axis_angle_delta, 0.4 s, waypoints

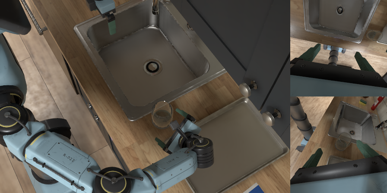R 449 -368 160, -2 79 -61, 86 32 39, 110. L 421 13 340, 0 0 -100, 0 -100 0, 110. Camera 136 -805 1377, 22 42 -88, 87 -50 -2

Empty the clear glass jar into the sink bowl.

right position: 0.4 0.0 -4.3; rotation: 0.49 0.53 -0.69 30.0
left position: 0.0 0.0 0.0
